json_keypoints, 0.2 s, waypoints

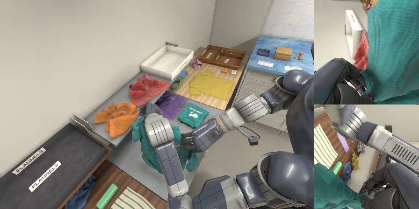R 350 194 453, 66 -8 -75, 12 99 0, 0, tips 15 47 121, 22 59 125, 4 59 124, -13 55 122, -27 56 109. L 557 195 462, 74 5 -67, -7 100 0, 0, tips 17 -43 122, 22 -58 125, 4 -56 125, -13 -52 122, -28 -54 109. Base. Camera 250 497 978, 43 -56 -71, -84 -54 -8
{"right": {"points": [271.0, 203.5, 542.8, 348.7, 183.8, 452.9, 351.1, 203.7, 452.9], "thumb": [15.3, 46.7, 121.1], "index": [22.0, 58.8, 125.0], "middle": [4.4, 58.9, 124.2], "ring": [-12.7, 54.6, 122.1], "little": [-27.5, 56.2, 109.1]}, "left": {"points": [468.5, 188.5, 542.4, 556.7, 204.5, 461.9, 558.1, 184.5, 462.0], "thumb": [16.7, -43.1, 122.1], "index": [21.6, -57.5, 125.4], "middle": [4.0, -56.0, 124.6], "ring": [-12.7, -52.0, 122.0], "little": [-28.1, -53.9, 109.1]}, "base": [0.0, 0.0, 0.000]}

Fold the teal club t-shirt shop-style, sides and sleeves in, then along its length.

{"right": {"points": [271.3, 201.5, 542.3, 349.2, 182.0, 452.5, 351.6, 202.2, 452.5], "thumb": [16.7, 56.1, 117.2], "index": [20.2, 49.2, 121.8], "middle": [3.9, 56.5, 122.8], "ring": [-12.7, 55.3, 122.1], "little": [-27.4, 56.6, 109.1]}, "left": {"points": [470.0, 186.0, 542.4, 558.2, 202.2, 462.0, 559.7, 182.2, 462.0], "thumb": [17.3, -55.0, 117.1], "index": [20.6, -46.6, 121.4], "middle": [4.2, -53.4, 123.4], "ring": [-12.7, -52.3, 121.9], "little": [-28.0, -53.8, 109.1]}, "base": [0.0, -0.2, 0.000]}
